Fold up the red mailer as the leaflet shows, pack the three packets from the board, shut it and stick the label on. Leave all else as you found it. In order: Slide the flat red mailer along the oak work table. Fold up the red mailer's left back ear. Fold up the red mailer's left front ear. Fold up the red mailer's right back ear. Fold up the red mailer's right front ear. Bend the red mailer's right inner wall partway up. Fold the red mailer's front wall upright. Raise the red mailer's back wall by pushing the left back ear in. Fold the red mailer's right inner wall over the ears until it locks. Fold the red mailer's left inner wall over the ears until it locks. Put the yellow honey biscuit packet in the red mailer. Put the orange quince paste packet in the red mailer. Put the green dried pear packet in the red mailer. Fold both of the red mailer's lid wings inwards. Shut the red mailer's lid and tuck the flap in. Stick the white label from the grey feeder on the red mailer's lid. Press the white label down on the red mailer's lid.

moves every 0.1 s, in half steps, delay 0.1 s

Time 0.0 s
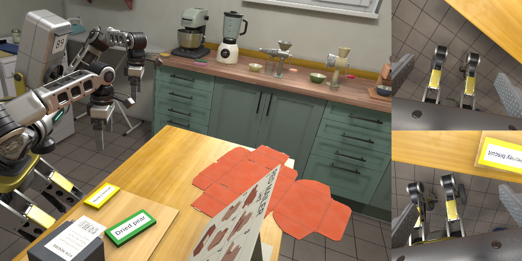C528 R442630456500600500503500400110e398593401 L454620526500600500504500400110e406578579

hold
R500496500 L500496500
R500488500e500488500 L500488500e500488500
R500474500e500472500 L500474500e500472500
R500462500e500460500 L500462500e500460500
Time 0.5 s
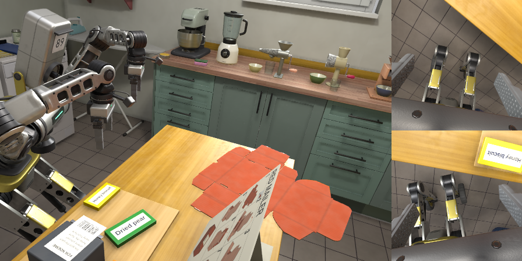C528 R442628456500600500503500400110e398592401 L454618526500600500504500400110e406578579

R500454500e500456500 L500454500e500458500
R500448500e501456503 L500448500e501456498
R500448500e499456502 L500450500e499456497
R500456500e499458502 L500456500e500458500
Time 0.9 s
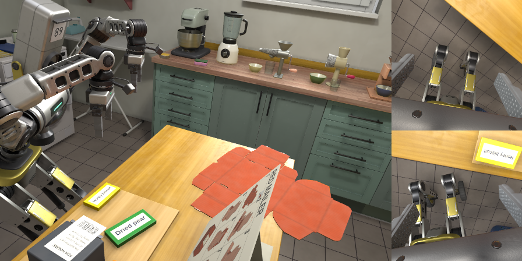C528 R442618456500600500503500400110e398583401 L454607526500600500504500400110e406569578

R500460500e500458500 L500458500e500460500
R500462500e500460500 L500462500e500460500
R500462500e500460500 L500462500e500460500
R500460500e500460500 L500460500e500460500
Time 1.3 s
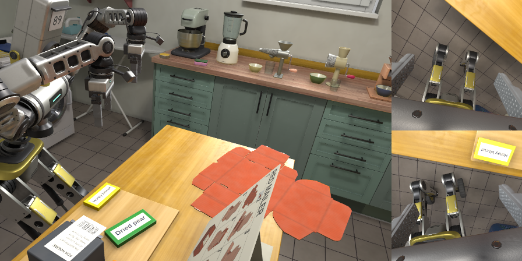C528 R442609456500600500503500400110e398574402 L454599526500600500504500400110e406560578

R500460500e500460500 L500460500e500460500
R500460500e500460500 L500462500e500460500
R500460500e500460500 L500460500e500460500
R500460500e500460500 L500460500e500460500
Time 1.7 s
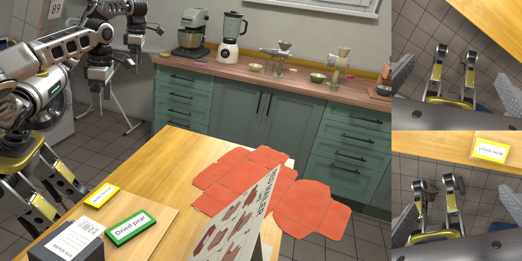C528 R442600456500600500503500400110e398565402 L454590526500600500504500400110e406551578

R500462500e501462498 L500462500e500460500
R500464500e501462498 L500464500e501460503
R500470500e501462498 L500468500e501460504
R500480500e499470497 L500478500e501468504
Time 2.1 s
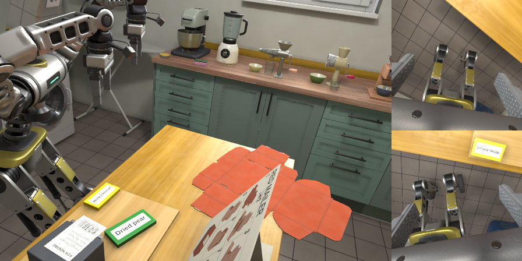C528 R442592456500600500503500400110e398557402 L454582526500600500504500400110e406542578

R500492500
hold
hold
hold
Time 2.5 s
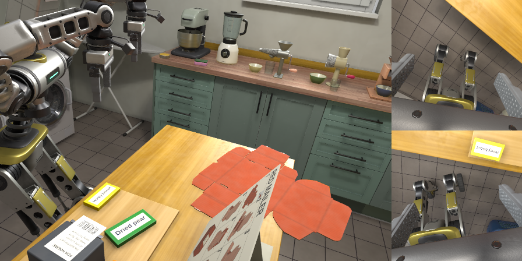C528 R442590456500600500503500400110e398553401 L454580526500600500504500400110e406538579

hold
R500498500 B500500503
B500500512
B500500524
L501500503 B500500537
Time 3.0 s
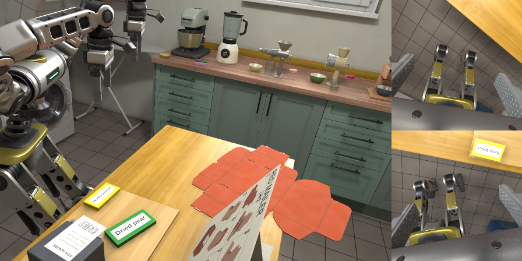C528 R442590457500600500505500400110e399553402 L454580528500600500505500400110e405538579

R501500503 B500500548
L499500502 B500500557
L499500502 B500500565
B500500571
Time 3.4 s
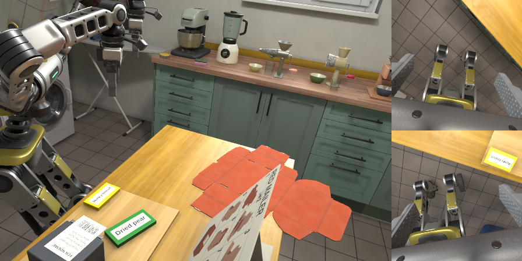C528 R448590469500600500518500402110e413553409 L450580541500600500519500402110e395538586

L499500502 B500500575
B500500577
B500500578
B500500576
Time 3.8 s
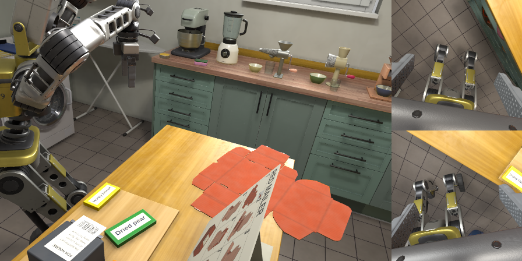C528 R455590491500600500539500408110e434553424 L440580561500600500540500408110e377538593

B500500572
B500500566
B500500558
B500500549
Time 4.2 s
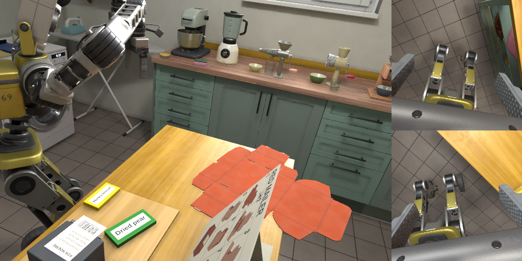C528 R456590513500600500558500419110e450553443 L427580579500600500559500419110e358538596

B500500539
B500500528
L501500498 B500500515
R501500498 L503500497 B503500505
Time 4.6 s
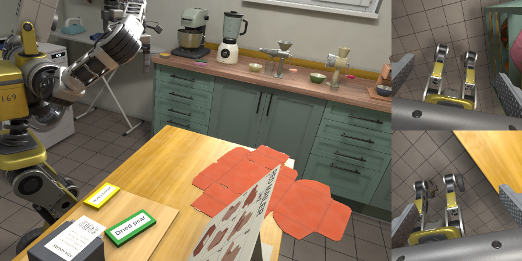C528 R454590525500600500568500427110e457553455 L417580587500600500568500427110e347538595

B514500500
R503500499 L502500501 B530500499
B545500500
B552500500
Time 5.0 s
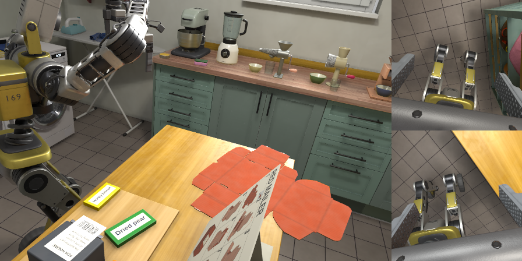C528 R458590529500600500568500427110e462553460 L421579590500600500569500427110e351538599

B550500500
B542500500
B529500500
hold
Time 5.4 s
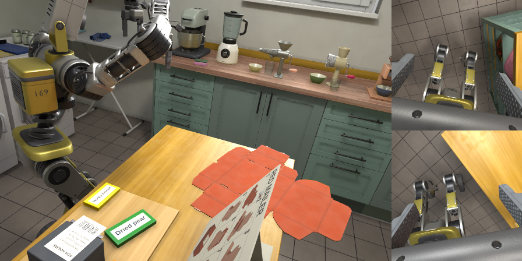C528 R474590544500600500568500427110e477553474 L437580606500600500569500427110e366538613

B501500496
B498500487
B500500477
L506502502 B501500467
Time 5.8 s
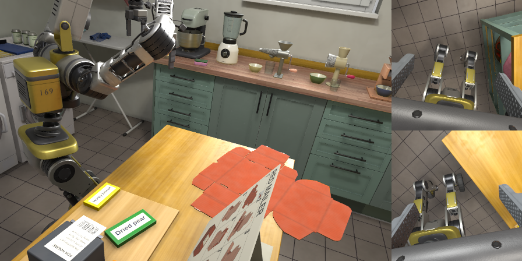C528 R476590544500600500567500426110e478553475 L440580606500600500568500426110e370538616

B502500459
R499500497 B503500451
B503500443
B503500436
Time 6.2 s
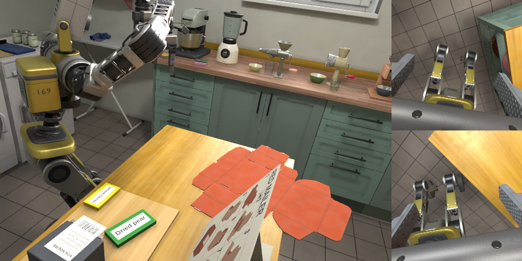C528 R478590533500600500558500419110e472553464 L449580599500600500558500419110e381538616

L501500498 B503500431
R499498497 B503500426
B503500422
B503499420
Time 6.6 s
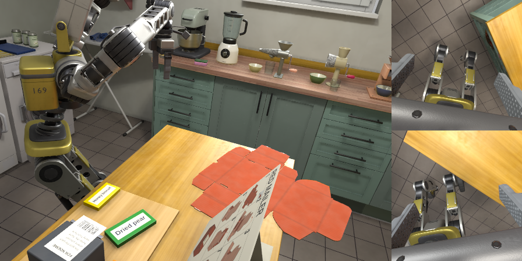C528 R478590513500600500540500408110e458553446 L464580583500600500541500409110e400538614

B503499419
B503500418
B503500419
B503500421
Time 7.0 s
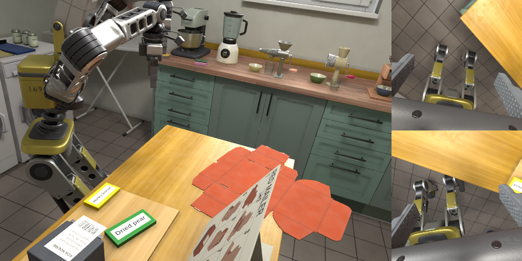C528 R472590489500600500517500401110e436553430 L475580561500600500517500402110e421538607

B503500424
B503500428
B503500433
B503500440
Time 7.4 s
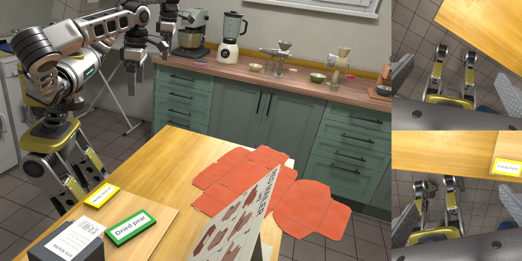C528 R462590470500600500494500400110e413553419 L481580539500600500494500400110e439538595

B502500447
B502500455
B501500463
R502500501 L499500502 B501500472
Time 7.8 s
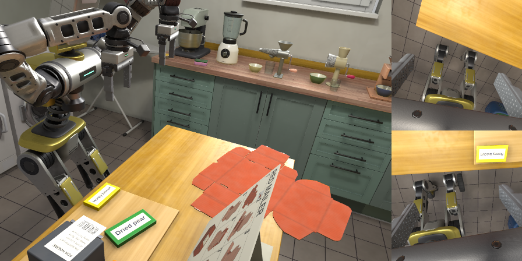C528 R452590457500600500478500402110e396553416 L483580522500600500478500402110e450538585

B501500481
R501500503 B501500491
L501500503
hold
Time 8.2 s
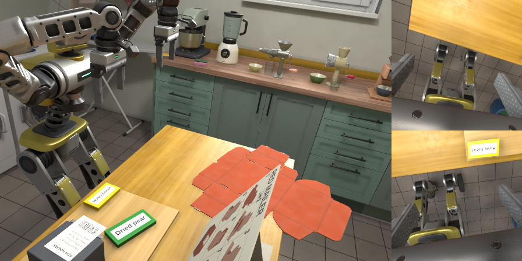C528 R448590453500600500472500404110e389553415 L482580516500600500472500404110e453538581

hold
hold
R515508501499500497500 L509512505500500500495
R532520505498498493500 L520526516500500500480
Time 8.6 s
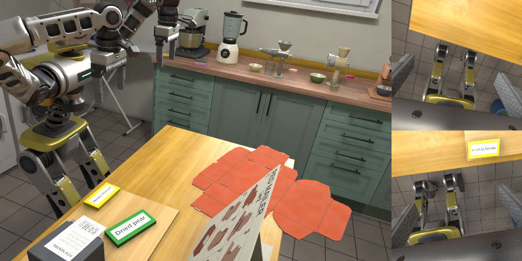C528 R448590453500600500472500404110e390553415 L482580516500600500472500404110e453538581

R561536509498496489500 L540546529500502500500
R583550513497496486500 L555564541500504500482
R599558514497496484500e555500518 L564578546e531532537
R607562515497496480494e558502521 L569582550500502500483e530534534
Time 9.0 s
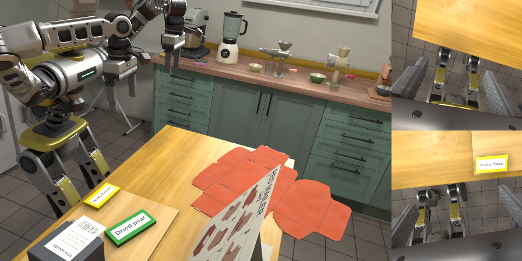C528 R460597455507600498474500403110e397554416 L490589522500600500471500404072e458542586

R609564516497496478500e564508523 L568582552500504500500e533538533
R609564516497494480500 L570584553500504500483e540554536
R610564514495494479500 L570586553500504500500e541560534
R609564516495494477500 L571584551500504500482e542568532
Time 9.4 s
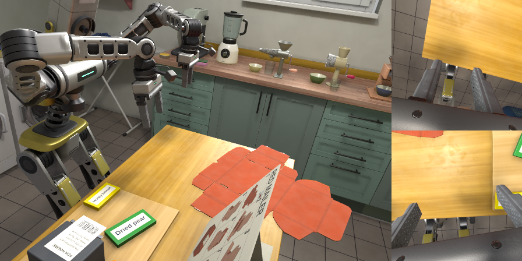C528 R483610458521598496477501403104e411555421 L505607533500600500469500405038e466552594

R609562516497496478500 L569582550e535564526
R609564516497496480496 L568582552501502498488e527556518
R609564516497496480500 L567580550501504498500e526560516
R609562516495494477500 L560572545500504500494e524558511
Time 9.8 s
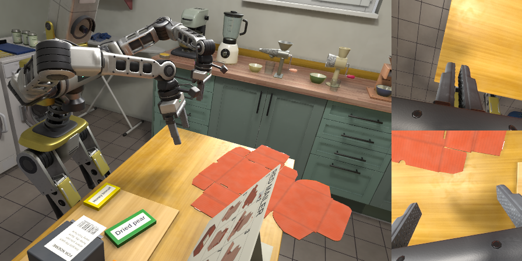C528 R506624461535593495481501402104e425561428 L520625544500600500466500406006e473565599

R610562514495494477500 L543554533
R610562514495496479500 L527532520
R609562516497496480500 L512514509
R605564516497494480500
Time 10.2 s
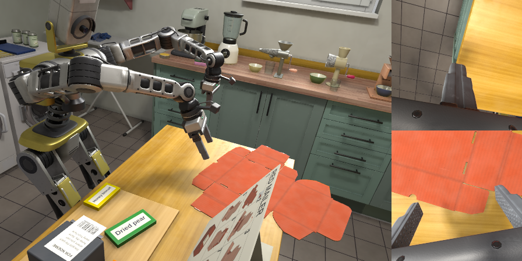C528 R529638465549587493485501401100e439572438 L530637552499600500465500406000e477574600

R585574512498496482500
R559580508498498487500 L500498500
R530568505
R511544500
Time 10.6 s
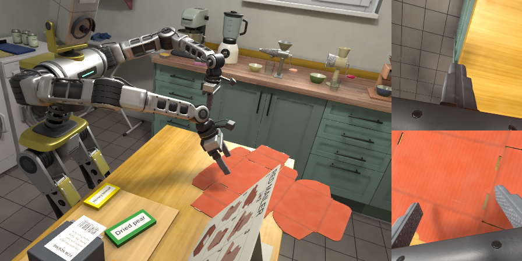C528 R547653468558581494488501401100e449589449 L530638552500600500465500406000e477575600

R501520496499500497500
R501506498
hold
R500500500
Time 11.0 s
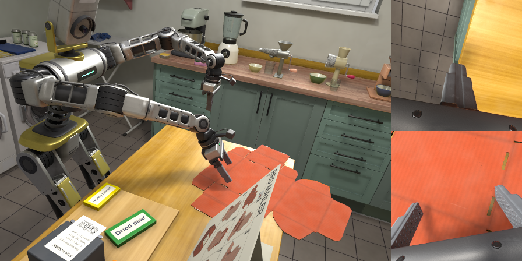C528 R548660468560580493489500401100e450594451 L530638552500600500465500406000e477574600

R500502500
R498512499
R497522501
R497528501
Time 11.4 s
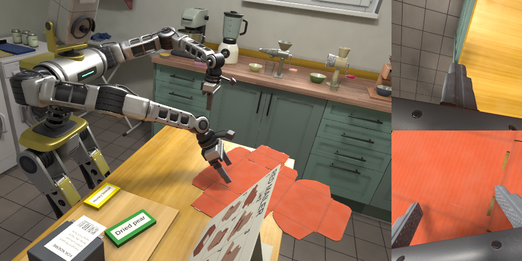C528 R548661468560580493489500401100e450594451 L530637552500600500465500406000e477574600

R499528502
R500524500
R500520500
hold
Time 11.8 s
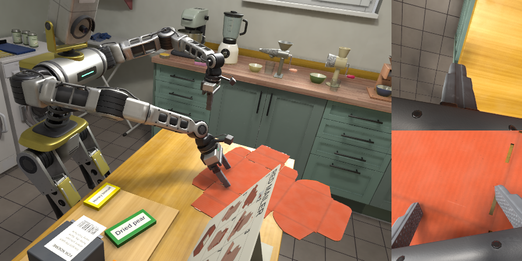C528 R548665468561579493488500401100e450597452 L530637552500600500465500406000e477574600

R497520501
R492520504501500504500
R486520510502498507500
R469520521502496511500
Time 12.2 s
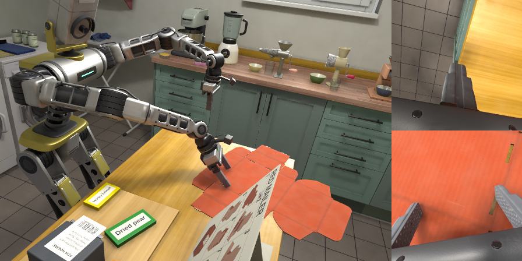C528 R548665468561579493489500401100e450597452 L530637552500600500465500406000e477574600

R454520532503496516500e495492485
R440522538503494520500e494490481
R429522538502492524500
R419522535502490529500
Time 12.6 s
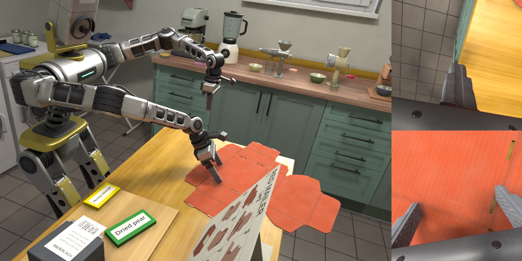C528 R539665474554584496492500400100e449593448 L530638552500600500465500406000e477575600

R415522529502490530500
R415522524502490530500
R413522524500490530500
R414522526500490530500
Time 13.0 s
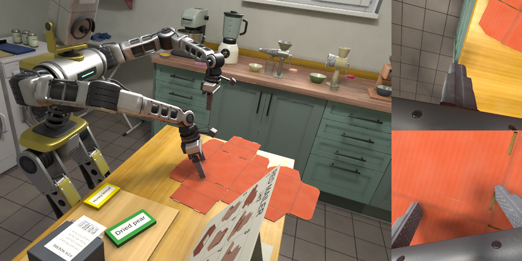C528 R523665479539592499498500400100e447588444 L530637552500600500465500406000e477575600

R414522531500490530500
R416522533501490528500
R416522531499490527500
R416522531498490529500e502498505
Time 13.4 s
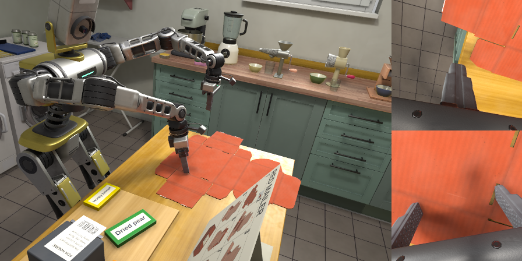C528 R508666485524597501505500400100e445585441 L530637552500600500465500406000e477575600

R416522533498490529500e504498508
R416522533499490527500e505498510
R416522533497490526500
R416520531497490520500
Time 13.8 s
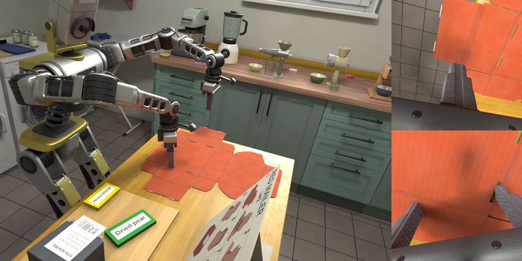C528 R492666492508600501511500401100e445582442 L530637552500600500465500406000e477575600

R420520528500490513500
R430520524500492506500
R439520521501494504500
R455518513
